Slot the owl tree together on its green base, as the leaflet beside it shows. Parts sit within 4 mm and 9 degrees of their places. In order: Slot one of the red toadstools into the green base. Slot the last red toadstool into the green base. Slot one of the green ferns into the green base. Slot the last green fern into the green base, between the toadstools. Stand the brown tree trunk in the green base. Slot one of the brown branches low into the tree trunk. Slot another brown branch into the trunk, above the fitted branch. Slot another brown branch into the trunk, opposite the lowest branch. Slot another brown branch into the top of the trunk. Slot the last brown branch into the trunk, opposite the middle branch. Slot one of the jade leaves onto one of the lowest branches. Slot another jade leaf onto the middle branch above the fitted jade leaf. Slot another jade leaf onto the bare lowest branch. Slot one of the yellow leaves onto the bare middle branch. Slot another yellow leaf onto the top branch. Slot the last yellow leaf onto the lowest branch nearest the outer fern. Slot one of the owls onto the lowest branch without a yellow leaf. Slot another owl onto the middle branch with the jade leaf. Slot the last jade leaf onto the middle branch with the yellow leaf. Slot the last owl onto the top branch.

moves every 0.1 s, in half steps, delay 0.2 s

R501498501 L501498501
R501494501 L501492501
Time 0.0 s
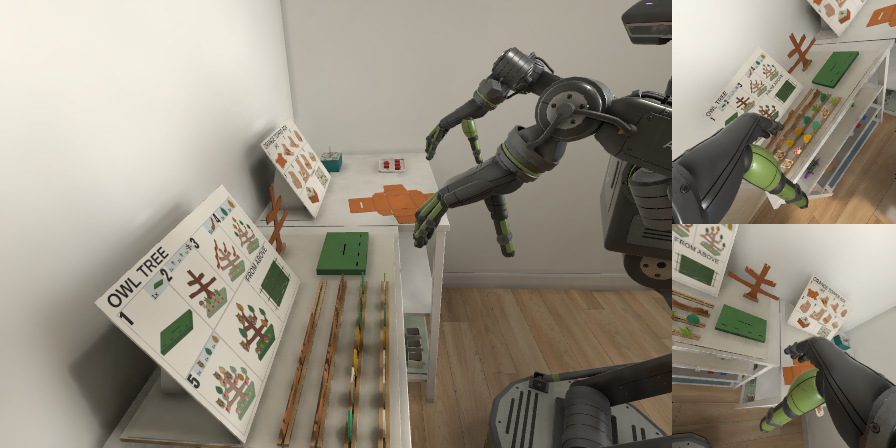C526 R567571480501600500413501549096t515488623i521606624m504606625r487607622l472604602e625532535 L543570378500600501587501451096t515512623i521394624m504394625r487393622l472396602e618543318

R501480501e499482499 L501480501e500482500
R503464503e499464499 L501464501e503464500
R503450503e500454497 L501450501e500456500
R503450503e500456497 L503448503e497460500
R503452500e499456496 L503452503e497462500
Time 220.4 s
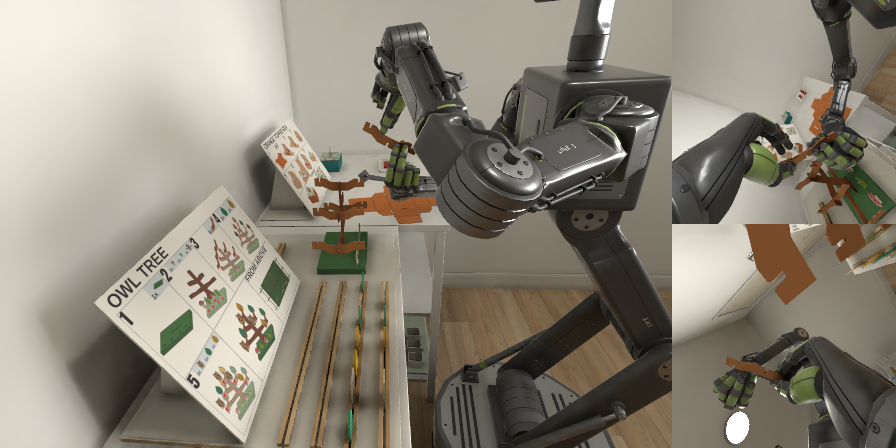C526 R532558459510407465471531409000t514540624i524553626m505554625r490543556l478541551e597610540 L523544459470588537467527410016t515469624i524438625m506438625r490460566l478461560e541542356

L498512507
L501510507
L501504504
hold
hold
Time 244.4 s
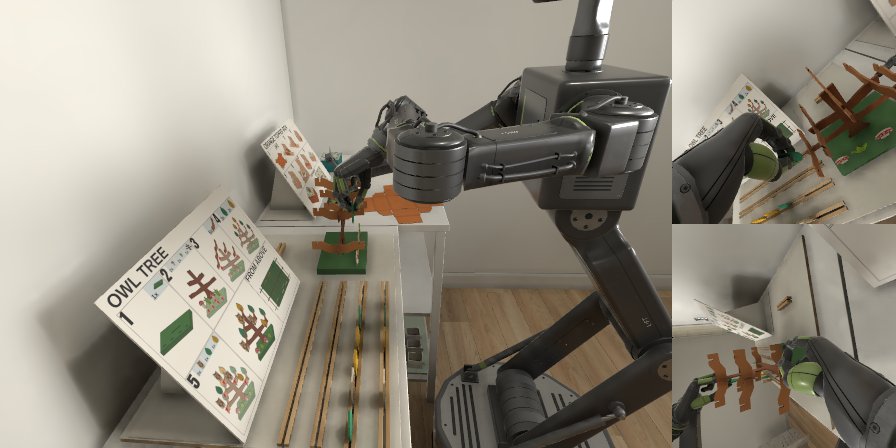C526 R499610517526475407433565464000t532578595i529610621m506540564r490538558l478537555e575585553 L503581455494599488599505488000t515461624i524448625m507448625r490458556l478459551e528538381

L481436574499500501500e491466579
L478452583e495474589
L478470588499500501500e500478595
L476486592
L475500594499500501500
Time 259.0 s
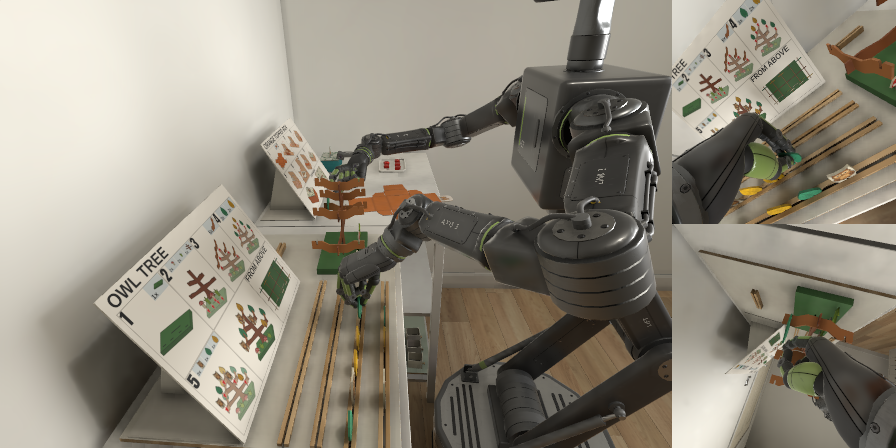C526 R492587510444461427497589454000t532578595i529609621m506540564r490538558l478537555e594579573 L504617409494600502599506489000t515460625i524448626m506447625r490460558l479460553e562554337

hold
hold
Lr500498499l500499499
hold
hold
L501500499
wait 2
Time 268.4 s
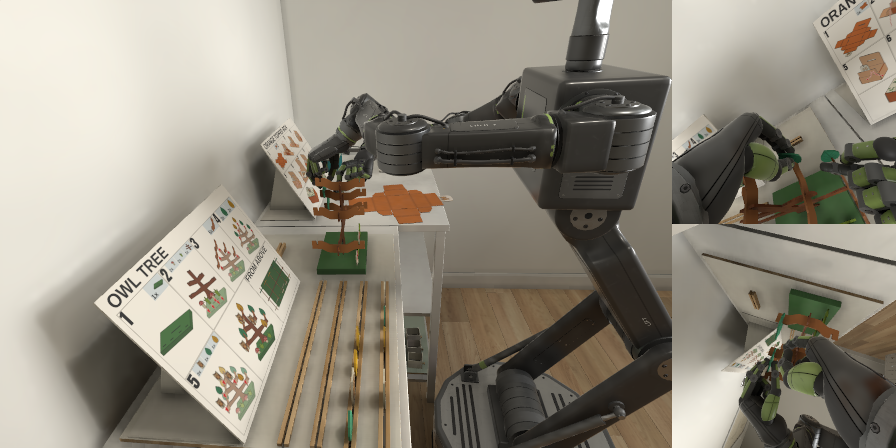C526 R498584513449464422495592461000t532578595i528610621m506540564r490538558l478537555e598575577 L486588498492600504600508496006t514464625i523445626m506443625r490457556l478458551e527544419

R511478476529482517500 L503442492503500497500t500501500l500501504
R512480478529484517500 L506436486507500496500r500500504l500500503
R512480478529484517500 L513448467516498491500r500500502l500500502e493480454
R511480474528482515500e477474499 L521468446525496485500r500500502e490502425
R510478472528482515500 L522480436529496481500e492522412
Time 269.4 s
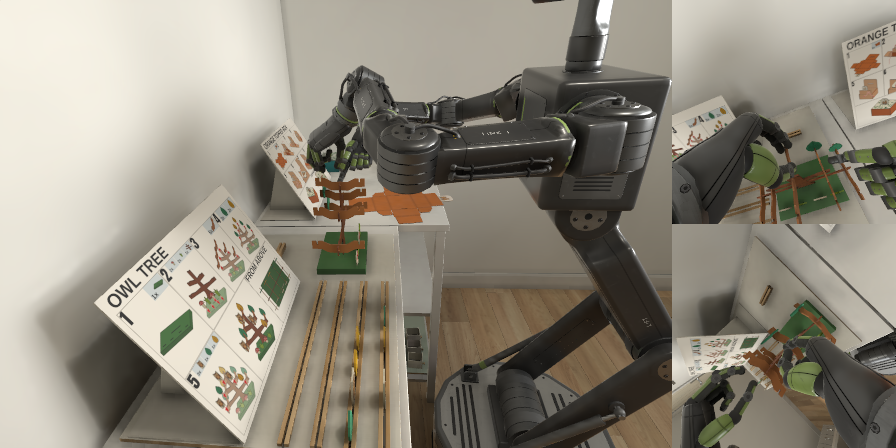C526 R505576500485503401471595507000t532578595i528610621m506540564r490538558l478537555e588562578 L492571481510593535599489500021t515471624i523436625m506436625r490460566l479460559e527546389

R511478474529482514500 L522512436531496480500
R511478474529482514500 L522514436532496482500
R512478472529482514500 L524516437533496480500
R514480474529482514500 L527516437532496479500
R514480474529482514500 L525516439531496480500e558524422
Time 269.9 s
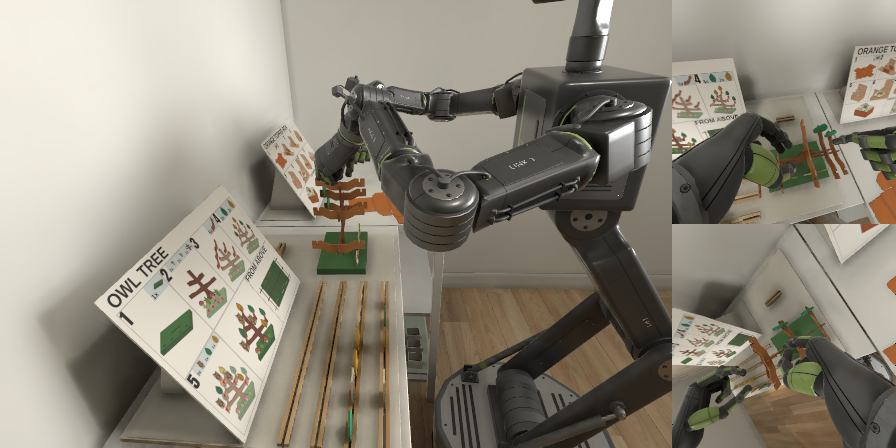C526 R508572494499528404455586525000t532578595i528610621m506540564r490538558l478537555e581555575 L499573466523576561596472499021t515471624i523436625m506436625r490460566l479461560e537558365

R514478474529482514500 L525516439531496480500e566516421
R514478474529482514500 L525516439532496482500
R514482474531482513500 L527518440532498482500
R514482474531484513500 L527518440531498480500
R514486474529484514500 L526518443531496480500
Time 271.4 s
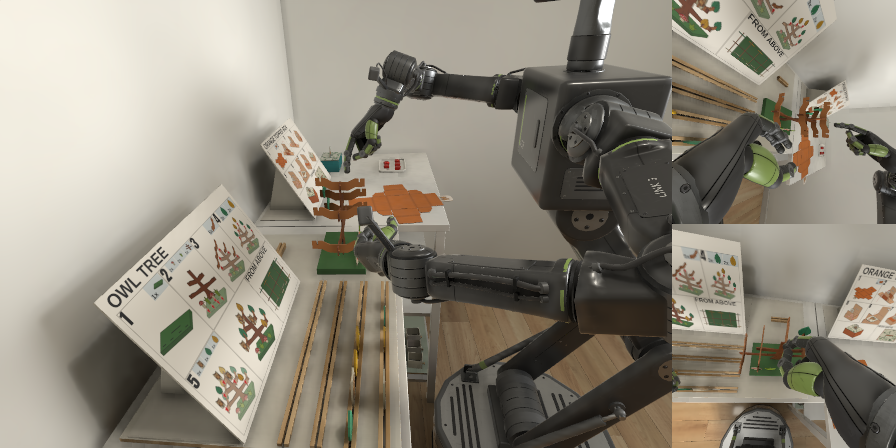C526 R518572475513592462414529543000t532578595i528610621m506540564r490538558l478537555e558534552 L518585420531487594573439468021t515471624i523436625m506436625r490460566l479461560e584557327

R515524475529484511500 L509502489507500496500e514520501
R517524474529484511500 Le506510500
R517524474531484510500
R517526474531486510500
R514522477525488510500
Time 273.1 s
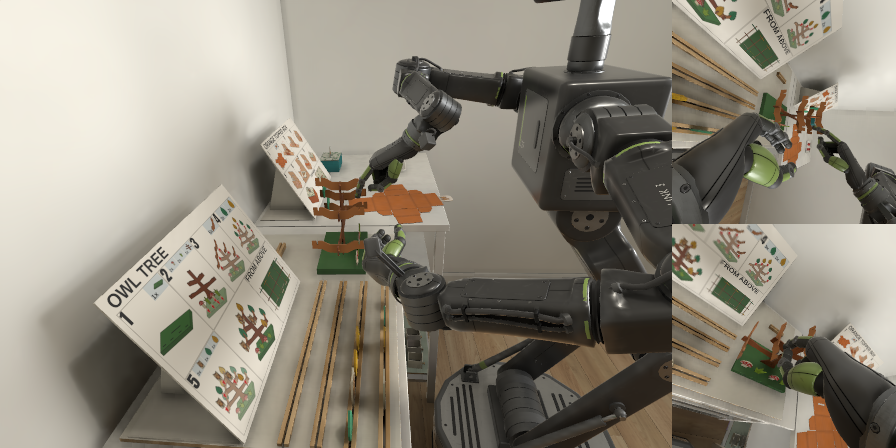C526 R524586464499599513403495524000t532578595i528610621m506540564r490538558l478537555e549529528 L520586416530479593570439463021t515471624i523436625m506436625r490460566l479461560e587560327

R503498503
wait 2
Lt503498500i501497501
Lt524489498i502481502m500488503r500499503l500500501
Lt545470487i503448493m500460504r499494530l500501511
Lt548453471i502435480m499431492r494455554l493481539
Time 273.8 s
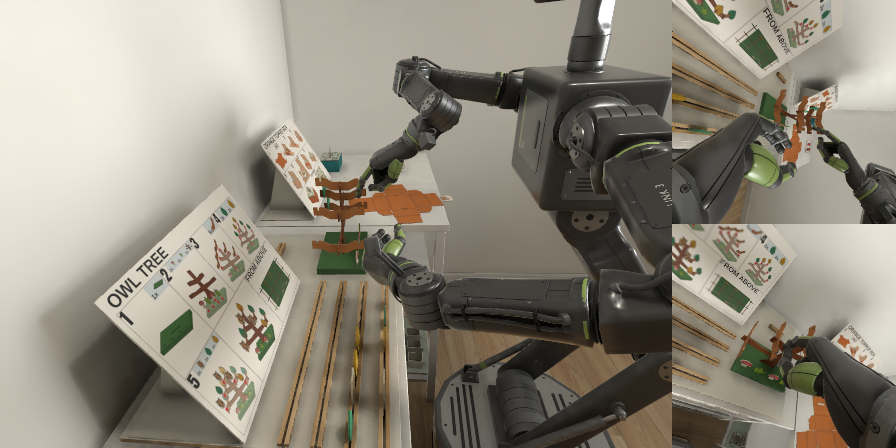C526 R524586464499599513403495524000t532578595i528610621m506540564r490538558l478537555e549529528 L520586417530479593570439463021t516470624i524434626m506435625r490460566l479461560e587560327

Lt527443458i501445474m498426474r488411539l484438539
Lt498449459i500469478r490407508l479422518
Lt489469474i500487488m499477482r497434479l486433489
Lt493488489i500499499m500498499r501483490l496477489
Lt496501504i501508507m500518514r501503502l501495495
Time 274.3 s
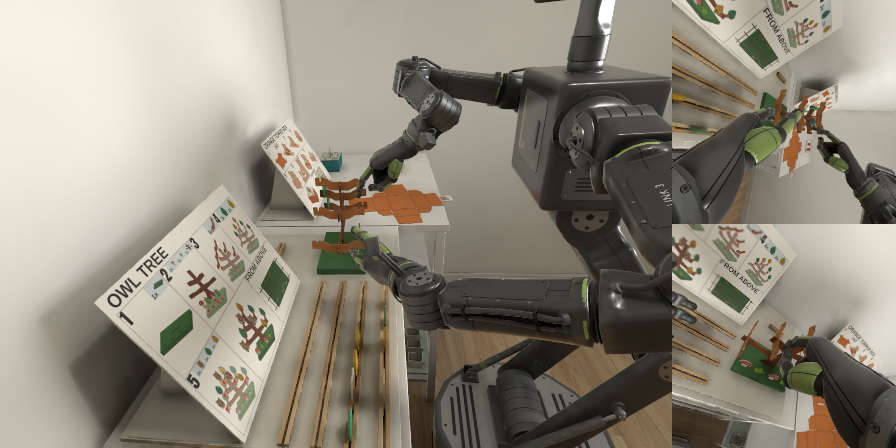C526 R524586464499599513403495525000t532578595i528610621m506540564r490538558l478537555e549529528 L520586417530479593570439463033t565404580i527361602m505351606r479372612l461397601e587560327

Lt493510513i502515513m500575520r505549519l502518510
Lt485517518i502525517m501605483r509590494l511559506
Lt477519515i502520513m501588449r509590456l517577478
Lt481513508m501542444r506553440l514560455
Lt488507503i500508504r502513456l509524459
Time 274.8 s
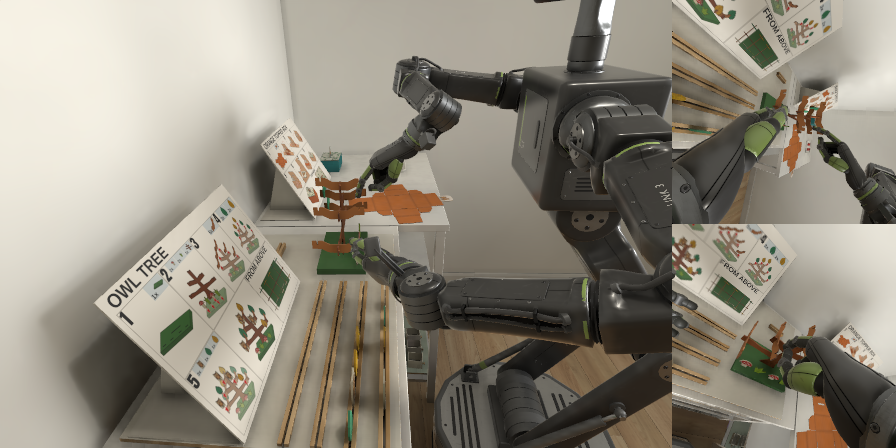C526 R524586464499599513403495525000t532578595i528610621m506540564r490538558l478537555e549529528 L520586417530479593570439463000t549410590i529379616m505440613r486432616l467421604e587560327

Lt496503500
Lt499503500m500499494r500500494l501500494
Rt500499501 Li500501500l500499496
Rt499486514i499499501m500498510r500500501 Ll501500498
Rt495461528i497498502m499507536r500500502 Ll501499499
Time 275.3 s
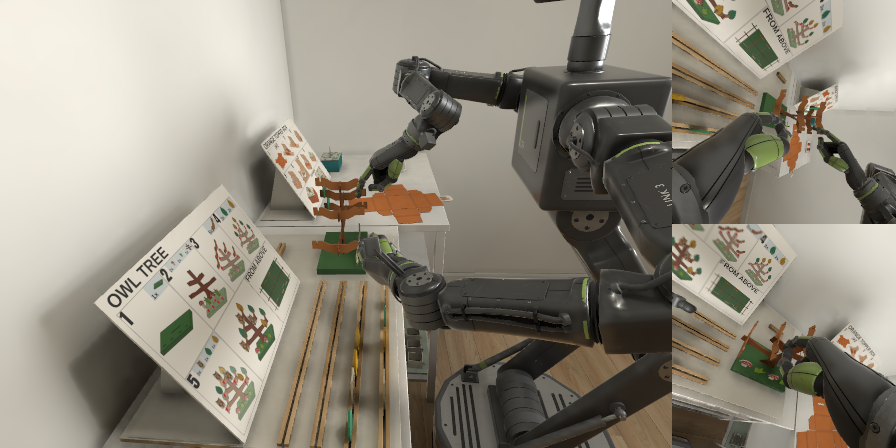C526 R524586464499599513403495525000t532578595i528610621m506540564r490538558l478537555e549529528 L520586417530479593570439463000t533420594i529390622m505460566r490462559l478464557e587560327

Rt488426529i496495503m500536556r500501503l501500501 Ll500499499
Rt487431518i496496502m502559550r500502506l501501504 Ll500499499
Rt487444502m503555527
Rt492471496m499534506
Rm500517500
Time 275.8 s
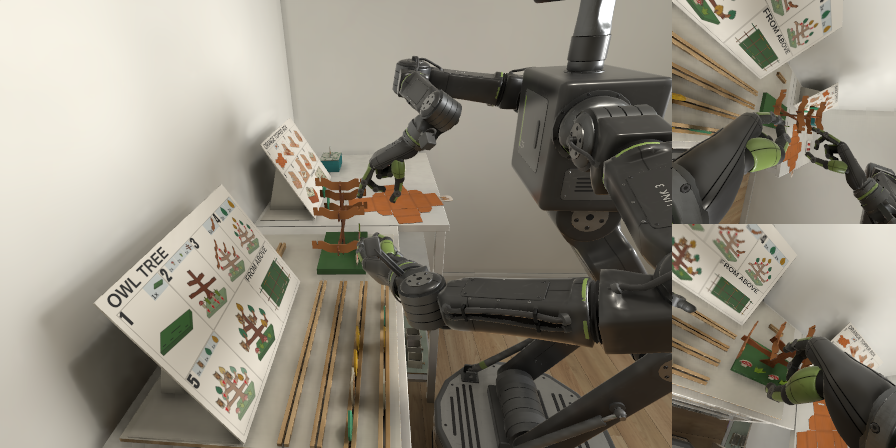C526 R524586464499599513403495524070t521508627i524606624m507580624r490539563l479538557e549529528 L520586417530479593570439463000t533422595i529390621m505460564r490463558l478463555e587560327

Rr500501501l500501501
Rm500505500
hold
B500505503
B501515509
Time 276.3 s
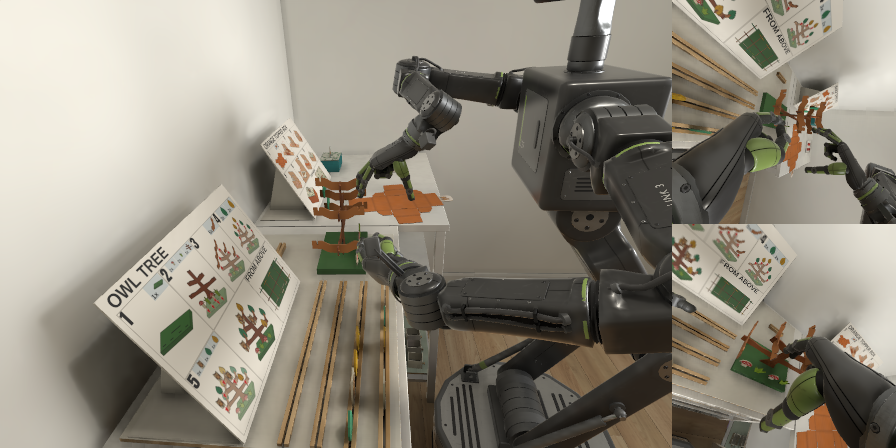C526 R524586464499599513403495525096t515488623i524606624m507606625r490540566l478539559e549529528 L520586417530479593570439463000t533422595i529390621m505460564r490463558l478463555e587560327

B502527516
B502537522
B502545526
B502549528
B503549528
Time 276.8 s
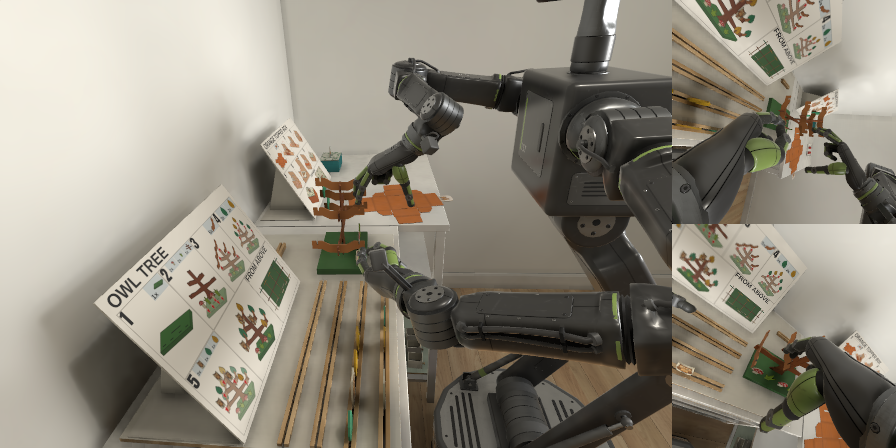C526 R520586447498599513402495519096t515488623i524606624m506606625r490540566l478539560e541529508 L519586400525479594572439467000t533422595i529390621m505460564r490463558l478463555e592560310

B502545527
B502538523
B502529517
B501518510
hold
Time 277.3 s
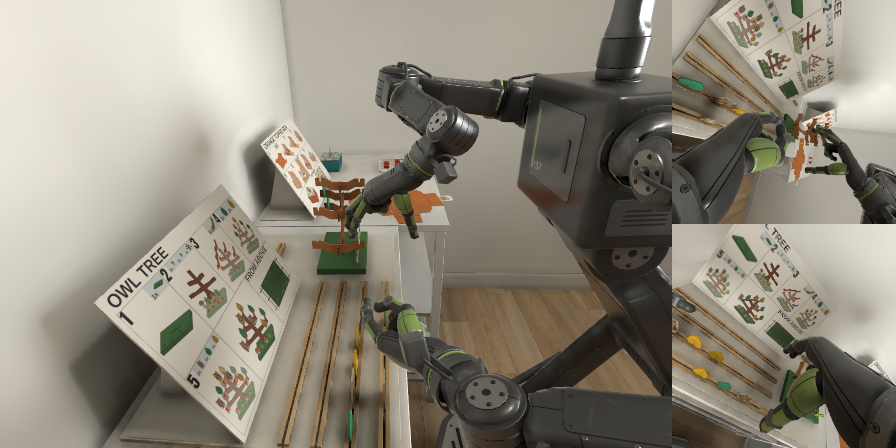C526 R517586412497599513401495510096t515488623i524606624m506606625r490540566l478539560e532529479 L520586365516478596575439474000t533422595i529390621m505460564r490463558l478463555e600560286

hold
hold
hold
hold
hold
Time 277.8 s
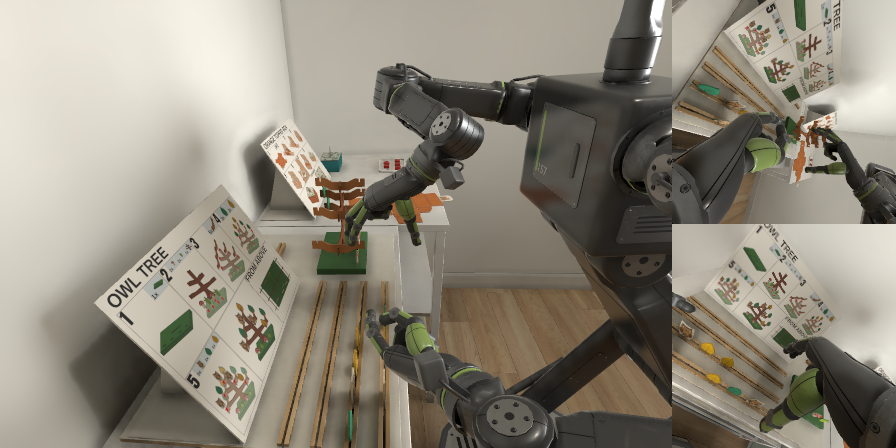C526 R517586410496599512401495509096t515488623i524606624m506606625r490540566l478539560e531529477 L521585363515479597575439475000t533422595i529390621m505460564r490463558l478463555e601560284

hold
hold
hold
hold
hold
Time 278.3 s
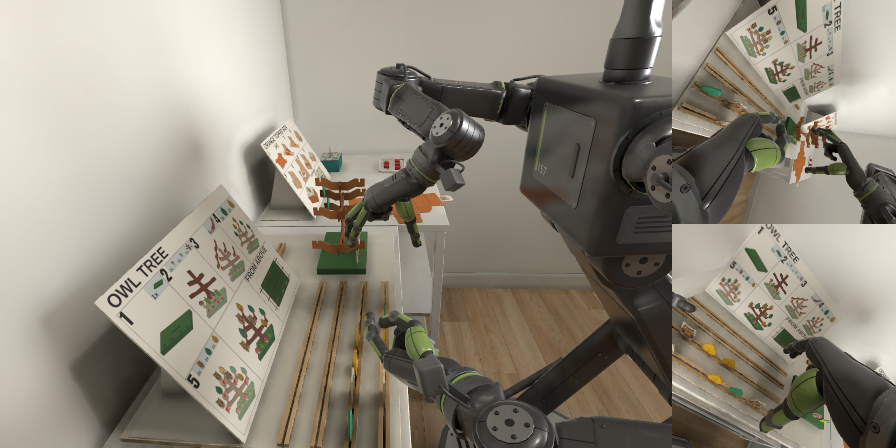C526 R517586409496599513400495509096t515488623i524606624m506606625r490540566l478539560e531529476 L520586361515478597575439475000t533422595i529390621m505460564r490463558l478463555e601560284

R501518499t500511502i500492502m500494500
R501540499t500517502i500483502m500488500
R501560499i500484501m500488500
R500572497t500510500i500489500m500488500
R500576497t500509499i500490499m500488500
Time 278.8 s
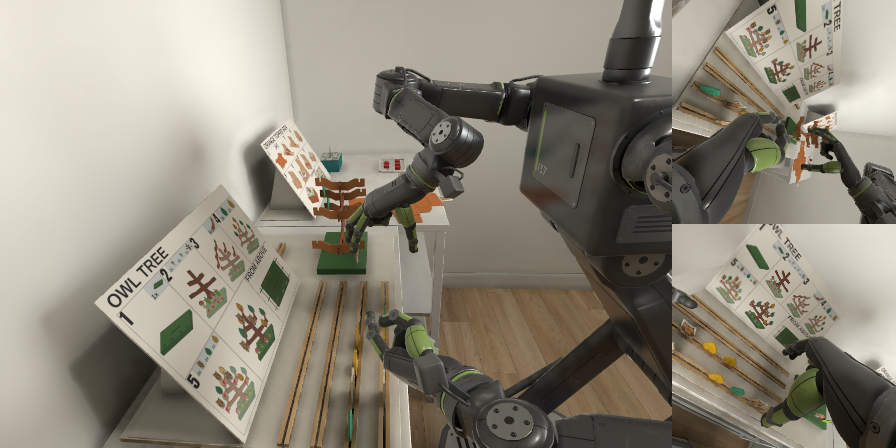C526 R517592409496599513400495509081t515500625i524594626m506598625r490540566l478539560e531533475 L520586361515479597575439475000t533422595i529390621m505460564r490463558l478463555e601560284

R502574496499502501500t500510499i500489500m500488500
R501564499t500512500i500488500m500488500
R503552500t500511500i500488500m500488500
R501536501t500510500i500488500m500488500
R501524501t500509500i500489500m500488500
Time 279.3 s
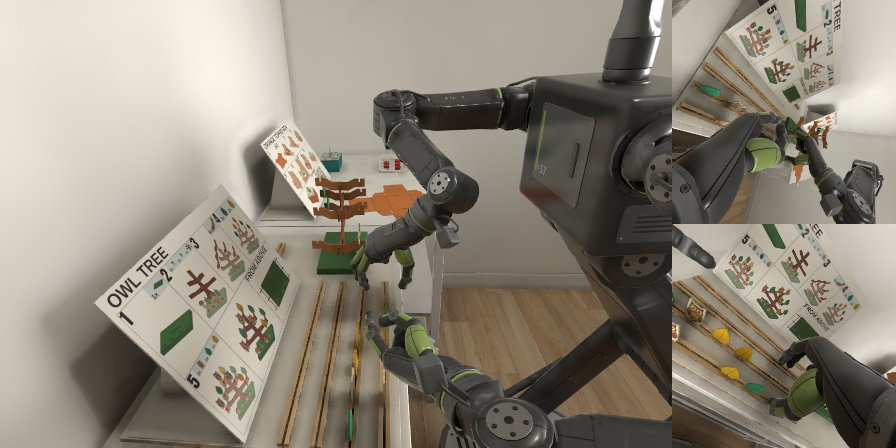C526 R516611408496599513401495510048t515515624i523577625m506580625r490540566l478539560e530543472 L520586362515479597575439475000t533422595i529390621m505460564r490463558l478463555e601560284

R501512501t500509500i500495500m500495500
Rt500503500i500497500m500495500
Rt500503500m500496500
Rt500503499i500497499m500497499
R503500503t500503500i500499500m500498500
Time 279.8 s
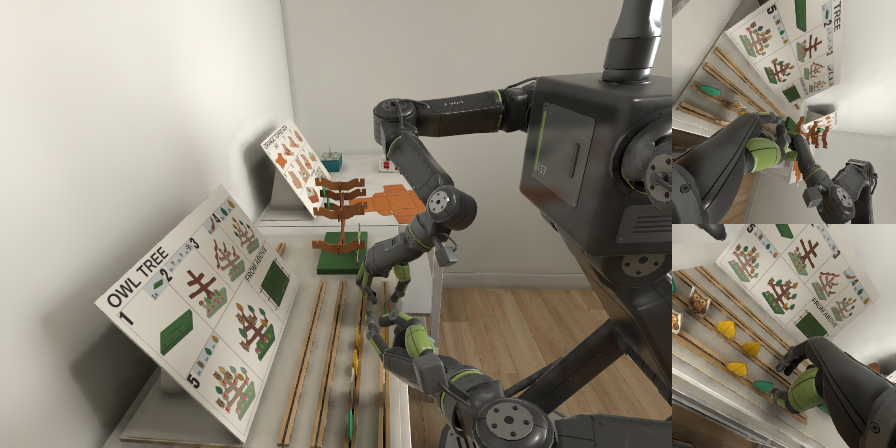C526 R516616407496599513401495509025t515526624i524565625m506567625r490540566l478539560e530545471 L520586362515479597575439475000t533422595i529390621m505460564r490463558l478463555e601560284

R503514503t501512497i499493499m500494498r500500499l501500499
R501530501t500501500i500501500m500499500r500500501l501500500
R503536500
R503536500500498500500m500503501r500500501
R501530501
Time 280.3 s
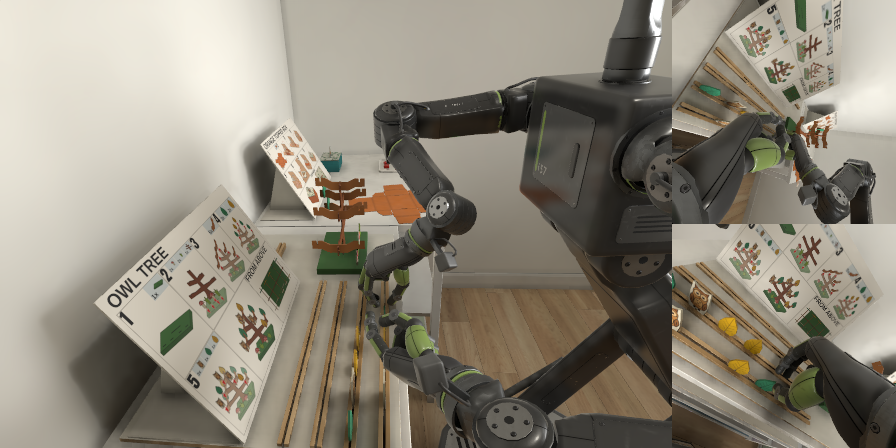C526 R516621407496599513401495509013t516533623i523562625m506562624r490540566l479539559e530548470 L520586362515479597575439475000t533422595i529390621m505460564r490463558l478463555e601560284

R501520501
R501508501
hold
R503500503
hold
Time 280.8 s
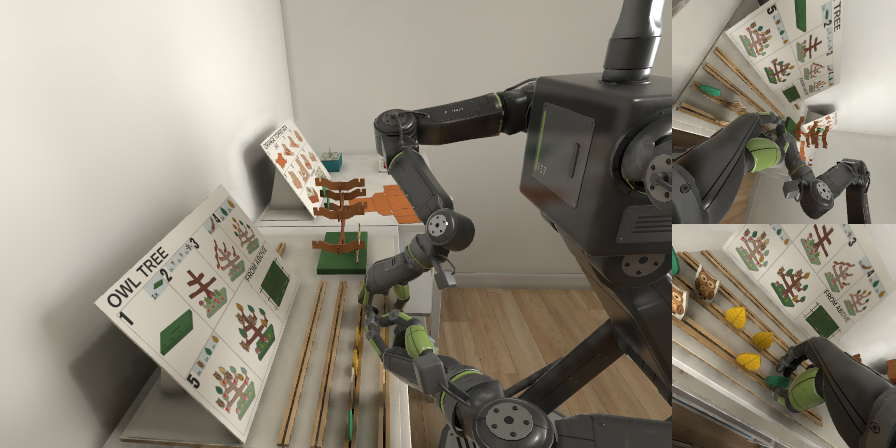C526 R516627407496599513400495509020t515530624i524564625m506564625r490540566l479539560e530551469 L520586362515479597575439475000t533422595i529390621m505460564r490463558l478463555e601560284

hold
hold
Rt500504500i500497500m500495500
hold
Ri500496500m500495500
Rt500503500i500496500m500495500
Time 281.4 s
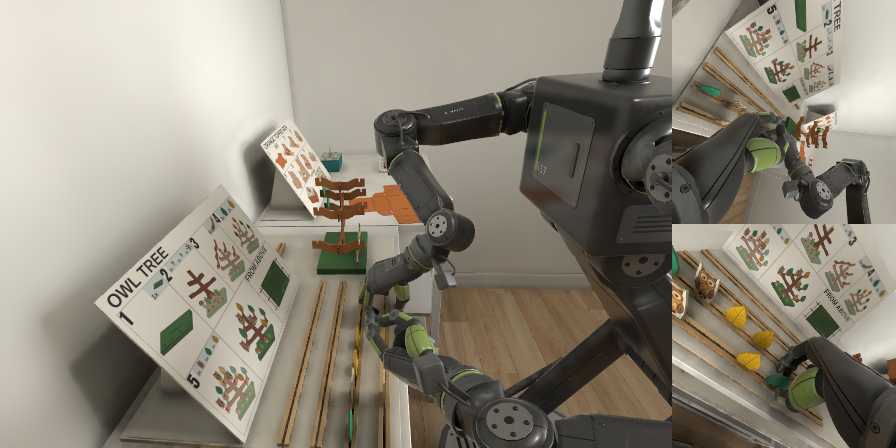C526 R517627407496599513400495509015t515532624i524562625m506561625r490540566l479539560e530551469 L520586362515479597575439475000t533422595i529390621m505460564r490463558l478463555e601560284

Rt500503500i500496500m500495500
Ri500496500m500495500
Rt500503500i500496500m500495500
Rt500503500i500496500m500495500
Rt500503500i500496500
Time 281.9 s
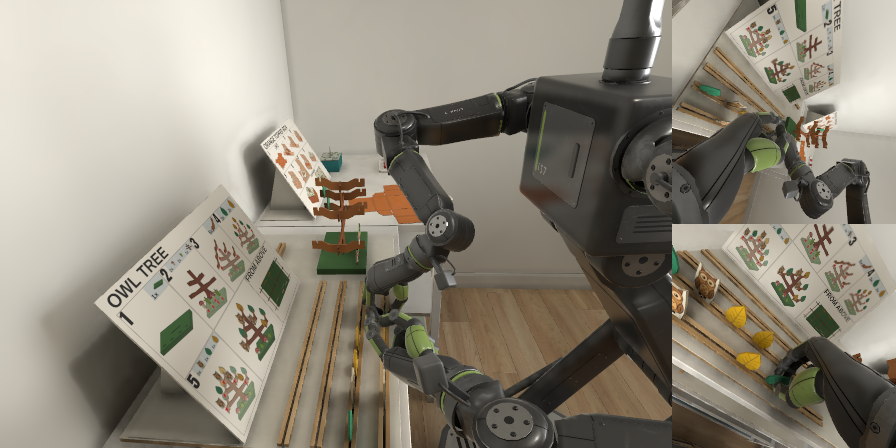C526 R517627407496599513400495509004t515536624i524557625m506554625r490540566l479539560e530551469 L520586362515479597575439475000t533422595i529390621m505460564r490463558l478463555e601560284

Rt500499500i500496500m500499499
Rt499500500i500498500m500498499
Rt500506498i499499499m499496498r500500499l500500499
Rt501513496i499498498m499494497r500500497l500500497
Rt502516495i499496498m499493497
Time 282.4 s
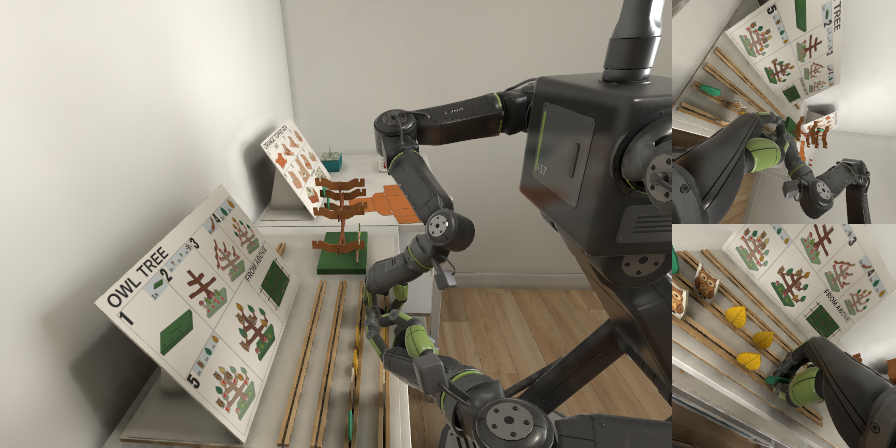C526 R517627407496599513400495509001t515536624i524553625m506552625r490540566l479539559e530551469 L520586362515479597575439475000t533422595i529390621m505460564r490463558l478463555e601560284

Rt501514495i499495498r500500497
Rr500500497l501501497
R501490501t501512496m500492496r500500497e501506499
R501480501r500500497e500498503
R501470501r500500497l500500498
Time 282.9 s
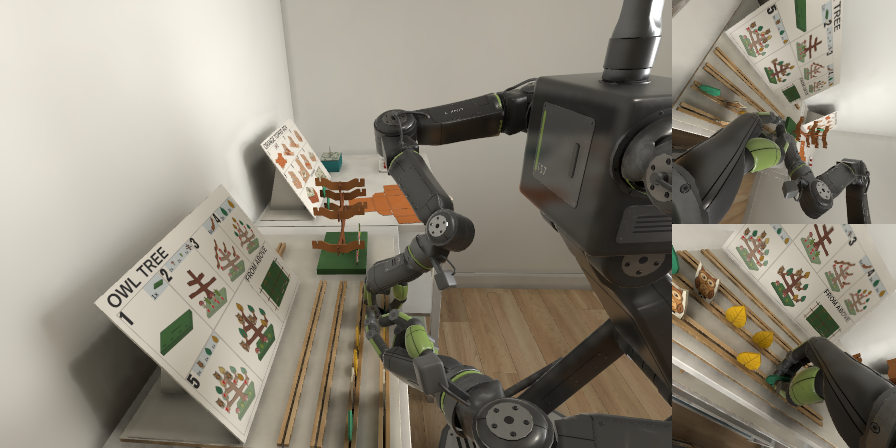C526 R517626407496599513400495509000t515539624i523553625m506552626r490540561l479540555e530552470 L520586362515479597575439475000t533422595i529390621m505460564r490463558l478463555e601560284

R503464503
R504464502r500501497l500500498
R501472501
R501484501
R501492501r499501499l500501499
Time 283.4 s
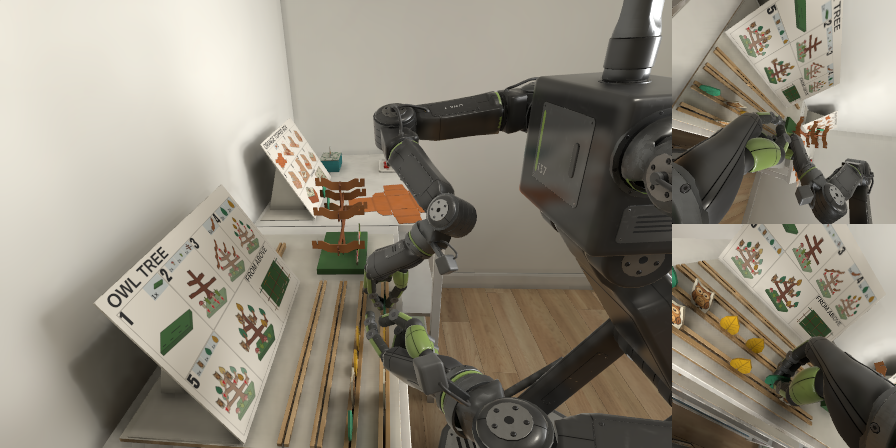C526 R517619407496599513400495509000t516539624i523553625m507551625r490541558l479540552e530547471 L520586362515479597575439475000t533422595i529390621m505460564r490463558l478463555e601560284

hold
hold
R500476506r500501499l500501499 L493504522500502500500
R492454515 L484510545500506500500e481566520
R474450540 L475516567500508497500e466592537
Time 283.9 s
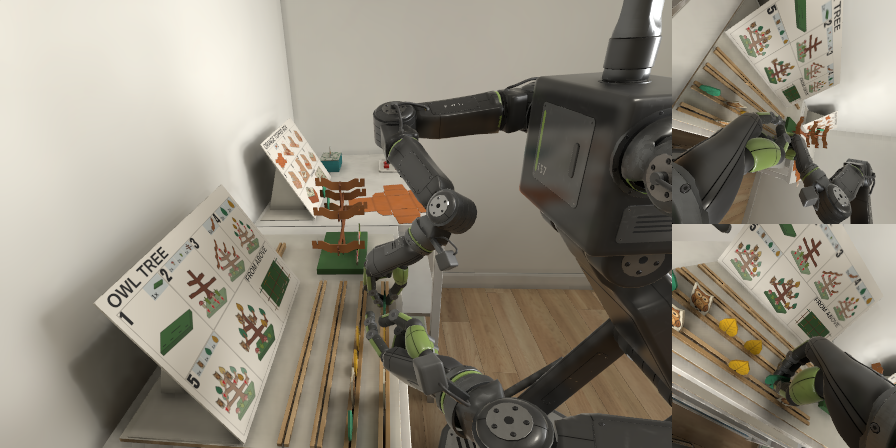C526 R516616408496599513400495509000t516539624i523553625m507551625r490542557l478541551e530546471 L520586363515479596575439474000t533422595i529390621m505460564r490463558l478463555e600563285

R456458562501498499500 L470520582500510497500
R446464574 L465520592500510497500
R444466578501496499500 L465522592500512497500
R444466581503496500500 L465524589500512497500
R443466580 L467524591499510499500
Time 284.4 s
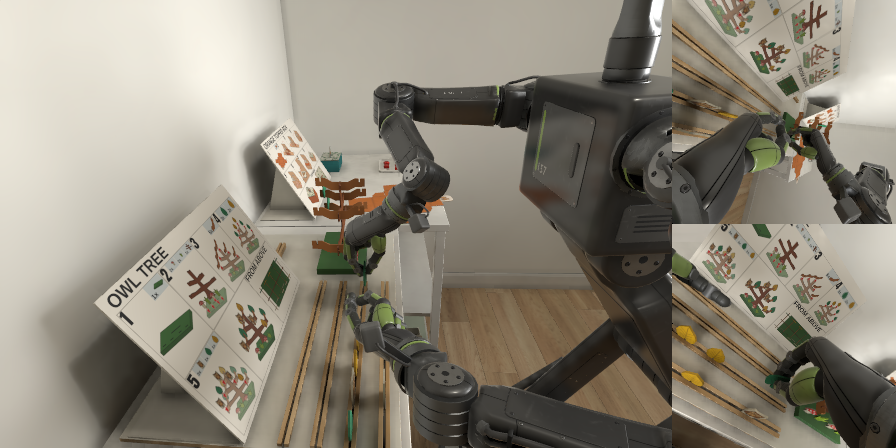C526 R505605423497599513400496507000t516539624i523553625m507551625r490542556l478542551e532537489 L511592384524477594571438466000t533422595i529390621m505460564r490463558l478463555e586583296

R444466578503498500500 L467522591499510499500
R444466578501496499500 L467522591500510497500
R446468577 L468522586500510497500
R449470574501498501500 L468522584499510499500
R456480565501498501500 L467522585499510499500
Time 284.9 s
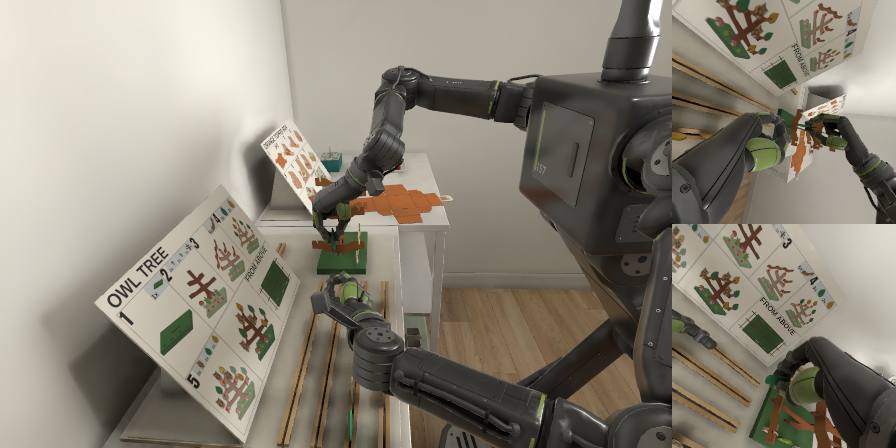C526 R489597444498599515400497504000t516539624i523553625m507551625r490542556l478542551e540531507 L502599408533475591565437459000t533422595i529390621m505460564r490463558l478463555e568594315

R467494550 L467520588500510497500e438506584
R482508528500498500500 L468520586500510497500e441502587
R495516510 L473520582501510499500e450498587
R501514501501500501500i499496499m498492496r500501500 L484518572e466500575
R501506499 L492512559500502500500
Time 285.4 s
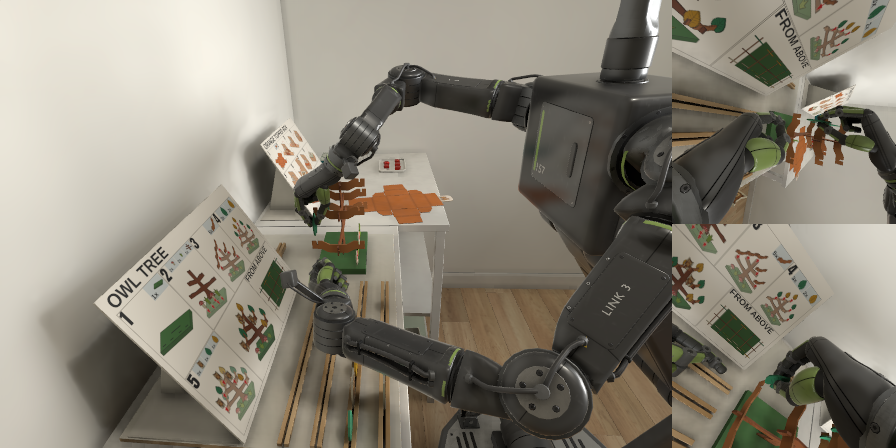C526 R481597455497599515400497502000t516539624i523553625m507551625r490542556l478542551e543532513 L493605431542474587559436451000t533422595i529390621m505460564r490463558l478463555e553596337

L500510541
R503498497500500500500 L502506528
L502502514
R501498499
hold
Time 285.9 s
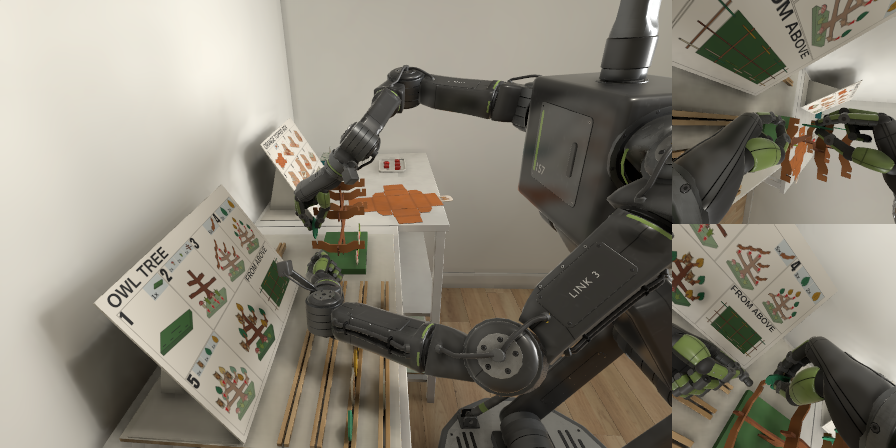C526 R481598455497599516400496503000t516539624i523554625m506551625r490543556l478542551e543532513 L492608442543473586559436451000t533422595i529390621m505460564r490463558l478463555e550596347

hold
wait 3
R503498497 L502498496
hold
hold
hold
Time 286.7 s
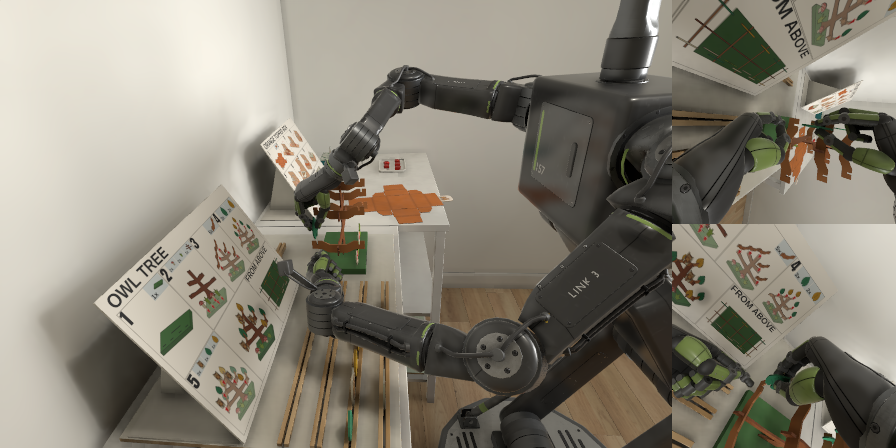C526 R481598455497599516400496503000t516539624i523554625m506551625r490543556l478542551e543532513 L491608441543474586559436451000t533422595i529390621m505460564r490463558l478463555e550596347

R504500496499498501500t500512496i499495498m500494497 L500500503500498500500
R506502495497496503500 L498500507
R506504495 L500500511499498501500
L501498516
R503500497 L502496514
L502496511
